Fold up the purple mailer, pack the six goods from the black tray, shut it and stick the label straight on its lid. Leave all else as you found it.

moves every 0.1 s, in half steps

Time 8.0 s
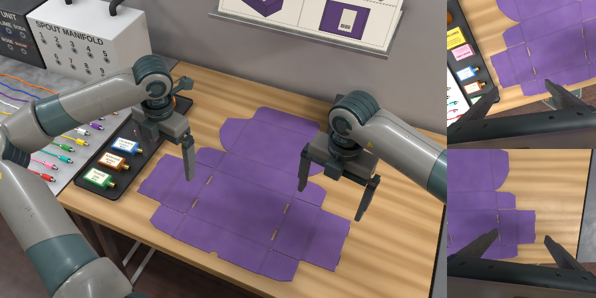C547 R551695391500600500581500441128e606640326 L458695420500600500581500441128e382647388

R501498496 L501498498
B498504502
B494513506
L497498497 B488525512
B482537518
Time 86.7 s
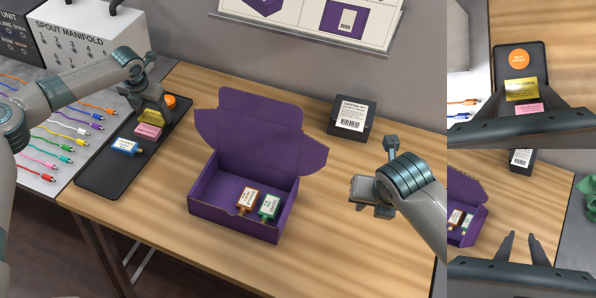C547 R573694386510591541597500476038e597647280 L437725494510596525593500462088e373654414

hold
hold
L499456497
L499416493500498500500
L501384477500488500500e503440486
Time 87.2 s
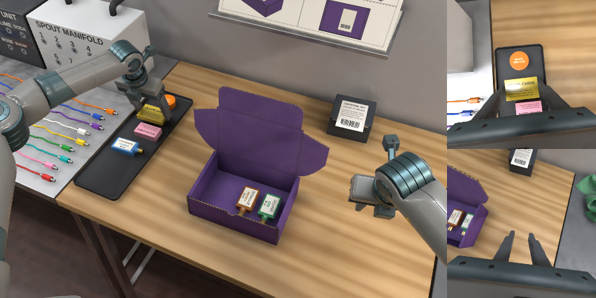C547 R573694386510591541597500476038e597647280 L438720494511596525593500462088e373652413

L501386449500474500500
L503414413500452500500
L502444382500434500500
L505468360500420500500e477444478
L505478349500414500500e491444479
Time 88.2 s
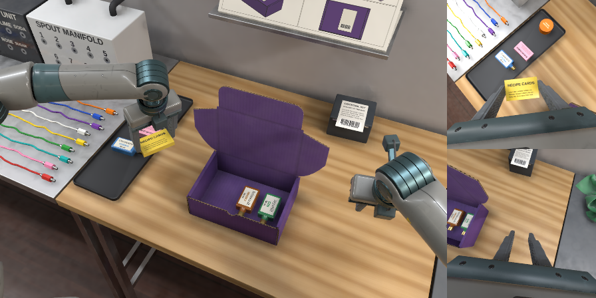C547 R573694386510591541597500476038e597647280 L447701443485596524583499555088e374628406

L596494358498430499500e623462489
L615496376498438499500e641474488
L631498395498444499500e656484483
L646500421498450499500e668498479
L651506442500456500500e670512474
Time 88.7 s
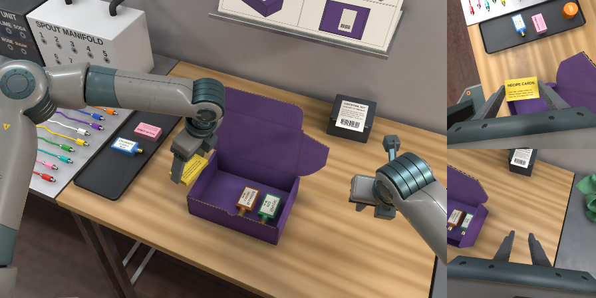C547 R573694386510591541597500476038e597647280 L472700422476596515554500584088e401622403

L633528459501466498500e649528478
L604558471501474498500e618544485
L562588484
L528610494
L507610499
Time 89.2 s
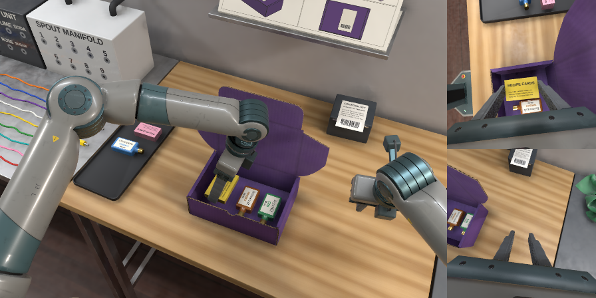C547 R573694386510591541597500476038e597647280 L489712417474596511541500591088e423629401

L498596499
L498562499
L498532499501500498510
L498510499501500498508
hold
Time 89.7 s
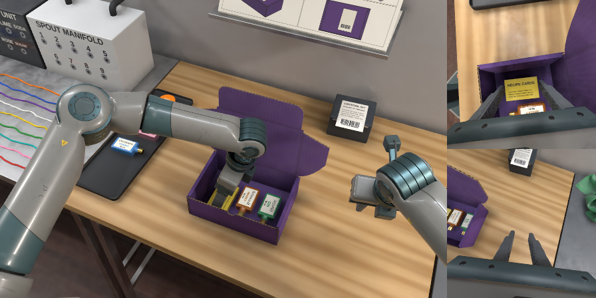C547 R573694386510591541597500476038e597647280 L490725417475596512541500591096e425636403

hold
L496498499500500500500
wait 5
L497498501
hold
hold
L496498499
hold
hold
L498446499e500472489
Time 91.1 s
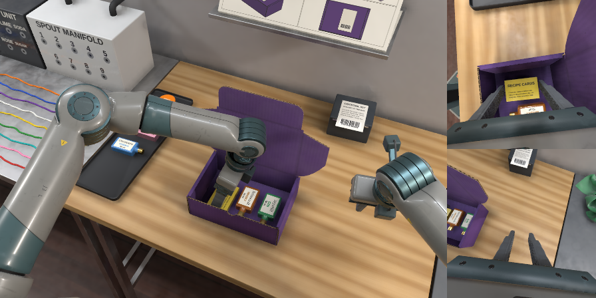C547 R573694386510591541597500476038e597647280 L489725417475596512541500591096e424636403

L496396500500500500494e492448482
L484356502499500497500e474428479
L462358504498500495493e448430485
L419396515496500490500
L377442528493498486493
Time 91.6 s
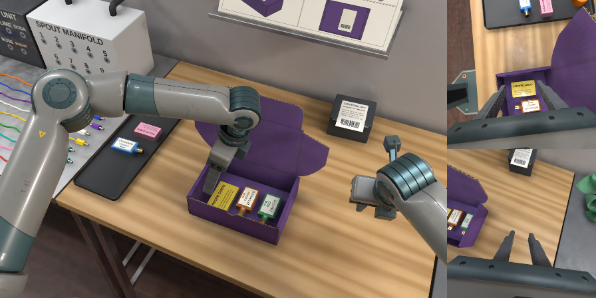C547 R573694386510591541597500476038e597647280 L485703418477597511541499591084e416624401

L347480542491498484500
L340502554491498484493e319518531
L348514573492498488500e342530523
L358526590e370538517
L368536604e395546514
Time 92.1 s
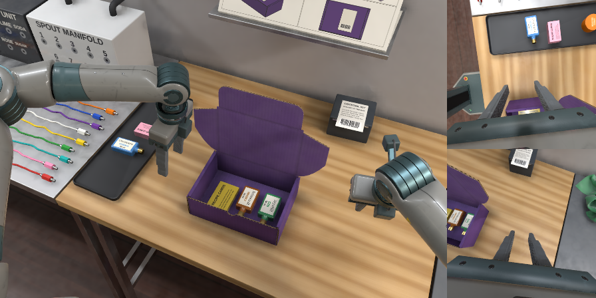C547 R573693386510591541597500476038e597647280 L455702430487599506540500592071e381626406

L373542613500498500500e411550512
L375542618e423552510
L373542617502498501500e432548507
L373540617e443550507
L380538611502498501500e455544505
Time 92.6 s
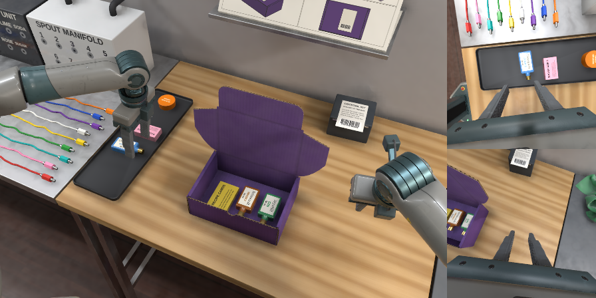C547 R573694386510591541597500476038e597647280 L432710451487599505539500592071e364636407

L414528580
L452514543
L483502515502500501493
hold
L498498499502500501493
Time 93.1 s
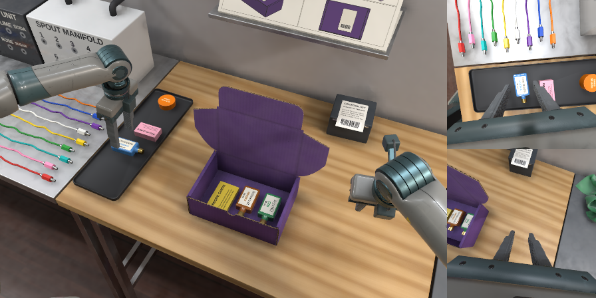C547 R573693386510591541597500476038e597647280 L419714463487599505538500592064e360640408

hold
hold
hold
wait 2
L501498496
L503498497
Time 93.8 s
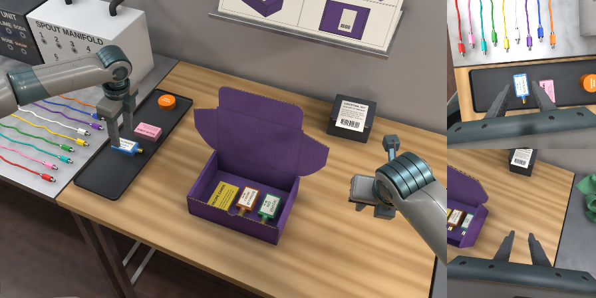C547 R573694386510591541597500476038e597647280 L419714464487599506538500592057e360640408

hold
hold
hold
hold
L499516497500498500500
L497534497500496500500
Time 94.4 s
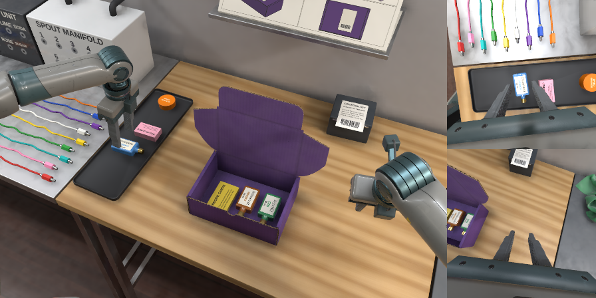C547 R573693386510591541597500476038e597647280 L419715463487599506538500593057e360640408

L497554497
L497562497
L499546497
L499526497
hold
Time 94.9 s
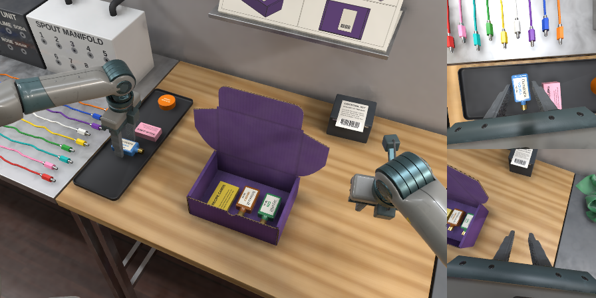C547 R573694386510591541597500476038e597647280 L419725463487599505537500593057e360645409

hold
hold
L498498499500500500493
hold
L498498499500500500493
hold
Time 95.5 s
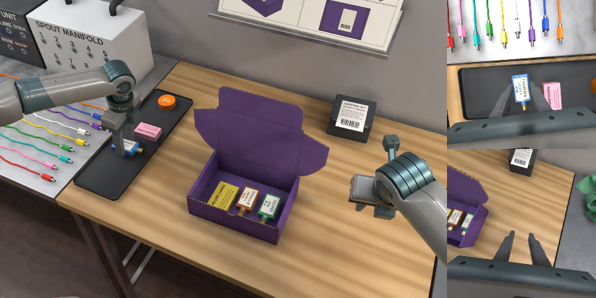C547 R573694386510591541597500476038e597647280 L419725463487599505537500593044e360645409

L501498498500500500493
hold
hold
hold
L499458497e508480497
L501416496500502500500e510460491
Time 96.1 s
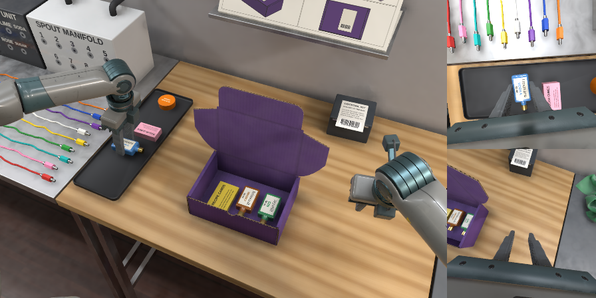C547 R573694386510591541597500476038e597647280 L419723463487599505537500593043e360644409

L517386485500514500500e514446486
L533386470500532500500
L560416448500554500500
L580446435500572500500
L593470423499584502500e532480500
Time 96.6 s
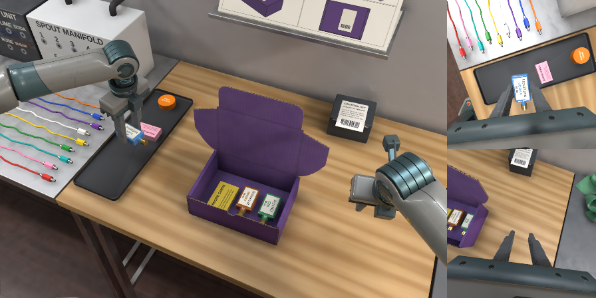C547 R573693386510591541597500476038e597647280 L427706457489599508558500581043e362635406

L601480420498590499500e538484502
L602482418498590499500e542486504
L603484416498590499500e543490505
L603484416498590499500e549492507
L605484415498590499500e555494507
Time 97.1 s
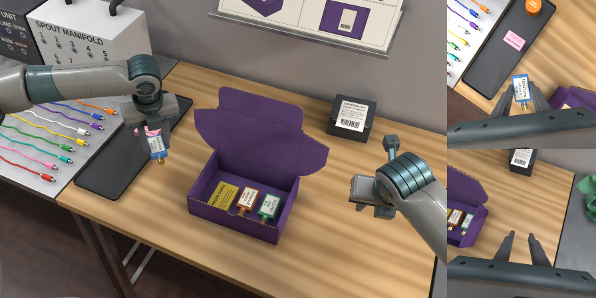C547 R573693386510591541597500476038e597647280 L448702442495599513595500532043e370632407

L616484415498586499500e571494507
L628486413500580500500e590494506
L642490419500564500500e613496504
L651496425500546500500e632496499
L656500433499532497500e643500493
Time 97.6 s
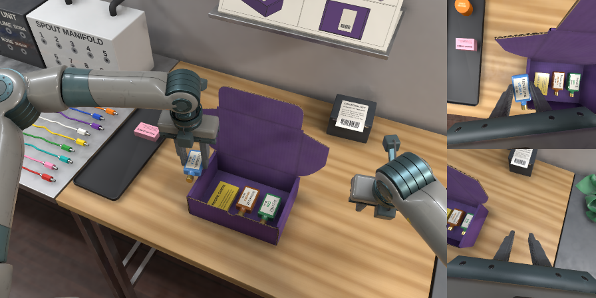C547 R573694386510591541597500476038e597647280 L477700424502599513598501478043e388630408

L659502437499524497500e649502484
L658502439501522498500e652506477
L656502438501520498500e652512471
L654506439501520498500e650518463
L643518443501518498500e641526460
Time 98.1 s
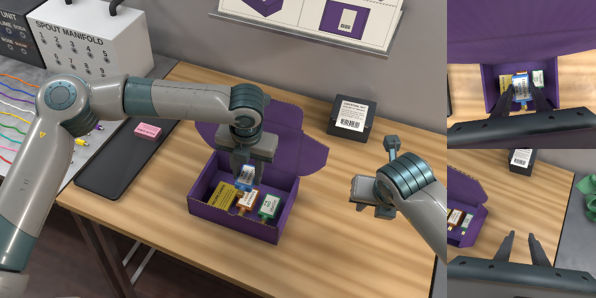C547 R573694386510591541597500476038e597647280 L509701412504599512593501464043e418630403

L605552458
L562586475
L523600492
L503592499501502498500
L496560500
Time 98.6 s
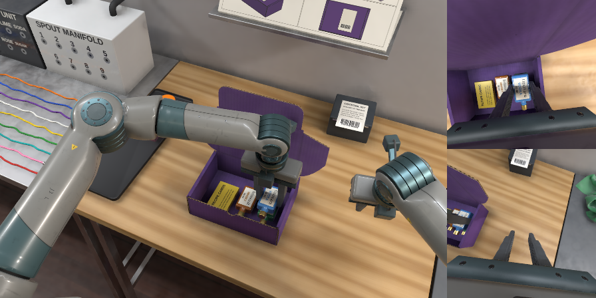C547 R573694386510591541597500476038e597647280 L521717408505599512592501460043e432640401

L496530499501500498510
L498508499501500498507
L498500499
hold
hold
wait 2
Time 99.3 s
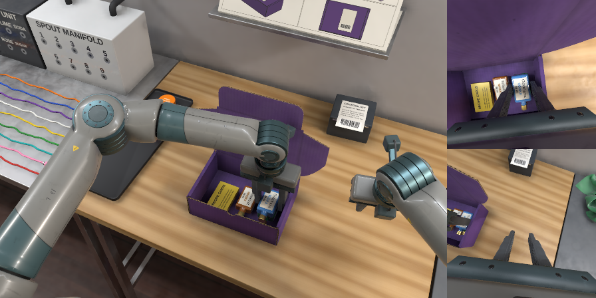C547 R573694386510591541597500476038e597647280 L521720408506599513591500459050e432642402

hold
L494498500
hold
hold
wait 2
L498444499e503470488
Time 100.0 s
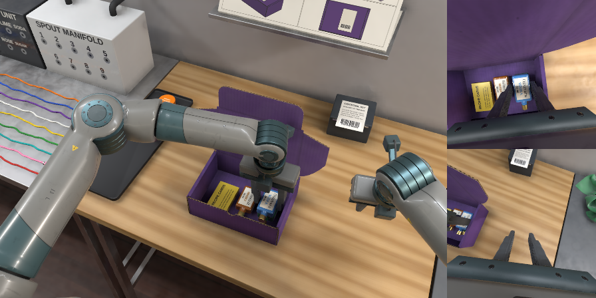C547 R573694386510591541597500476038e597647280 L520720409506599513591500460050e431642402

L491396501e496446483
L461374512500496500500e465432490
L419394524500490500500e428444508
L377434543500484500500e390464527
L348466555500482500500e365480536
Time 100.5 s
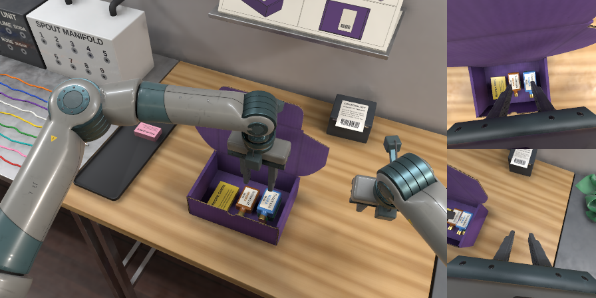C547 R573694386510591541597500476038e597647280 L511701412505599513593500463050e422631402

L334486560499480502500e352492535
L327496560499480502500e346498529
L328498562499478502500e347504521
L329498565499476502500e350508513
L338498581499468502500e365514508
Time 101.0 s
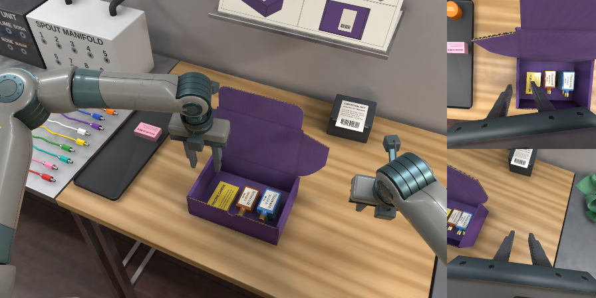C547 R573694386510591541597500476038e597647280 L478700424504599514597500477050e390630408

L346500598499458502500e384518503
L363504615500446500500e413520502
L377508629500436500503e441522502
L392514634500426500500e470522505
L407520631499418502500
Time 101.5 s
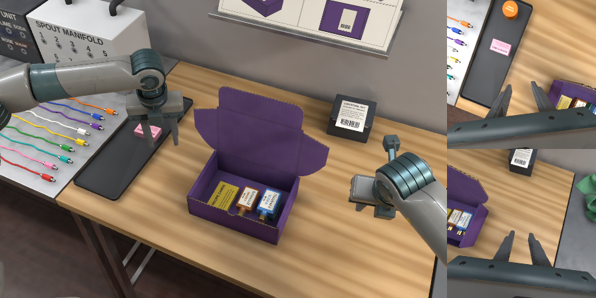C547 R573694386510591541597500476038e597647280 L450701447499599513599500514053e371633408

L424528618501412503500
L440536605502410501500
L454540594504410501500
L464546585502410501503e556530516
L470546581502410501500
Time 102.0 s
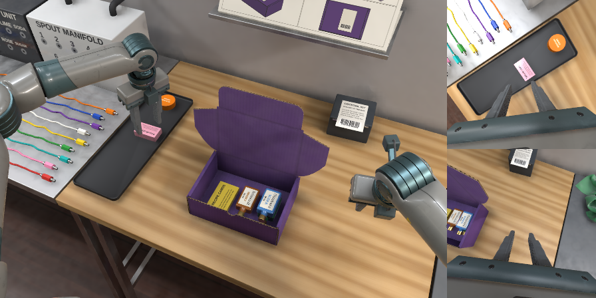C547 R573694386510591541597500476038e597647280 L437708468491599509573501569056e376639410

L473546573502414501500
L484532552504438501500
hold
L497504507
hold
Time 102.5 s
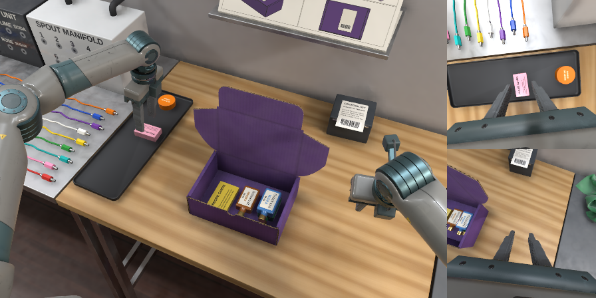C547 R573694386510591541597500476038e597647280 L434715478487599505540501592056e384644412

hold
hold
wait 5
L501498498
hold
hold
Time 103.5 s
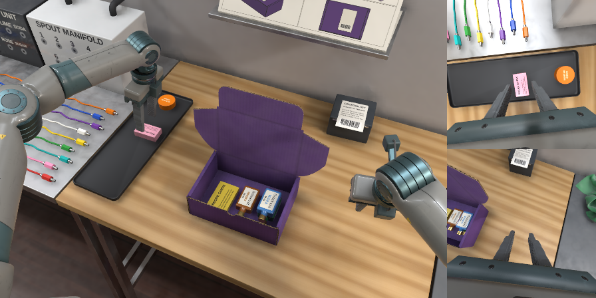C547 R573694386510591541597500476038e597647280 L434714479487599506540500592056e384643412

hold
L497516497500498500500
L496534494
L496556494
L497562497
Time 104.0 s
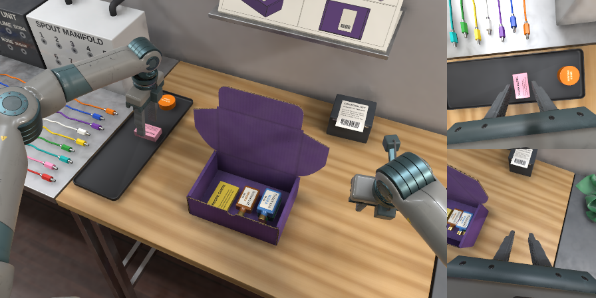C547 R573694386510591541597500476038e597647280 L434720478487599506539500592056e383646413

L497548497
hold
L499508497501500498500
L499500497
hold
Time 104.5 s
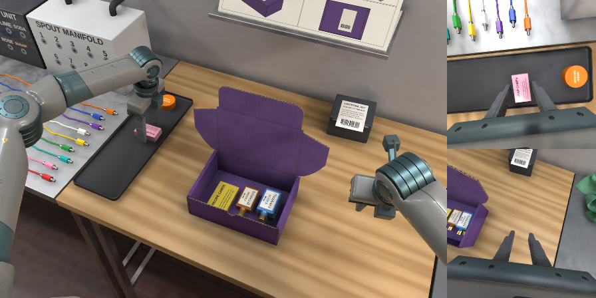C547 R573694386510591541597500476038e597647280 L434725478487599506539500592056e382649414

L498498499500500500493
hold
L499498497500500500493
L499498497
L499498497500500500493
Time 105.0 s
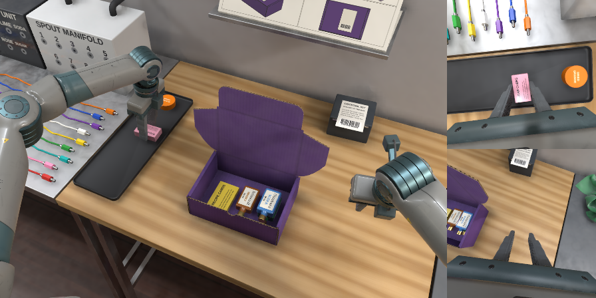C547 R573694386510591541597500476038e597647280 L434725478487599505539500592042e382649414

hold
L499498497500500500493
L499498497500500500504
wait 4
L498458499e512482496
L499420497500502500500e513462490
L503388488500512500500e508446486
